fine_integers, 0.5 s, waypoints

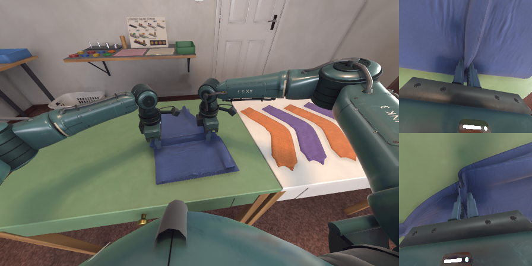R 503 -105 155, 1 0 -100, -100 -4 -1, 9. L 491 94 155, 1 0 -100, -100 -4 -1, 8. Base. Head -9 43. Camera 110 -12 552, 72 -11 -68, -15 -99 0
50323,-10510,15470,-22648,21668,-185,859,49057,9449,15511,-22598,21702,-57,804,0,0,0,-1489,7520

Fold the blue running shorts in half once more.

50198,-10593,16013,-22772,21714,-170,406,49132,9540,16083,-22629,21691,59,375,-1,10,0,-1491,7521
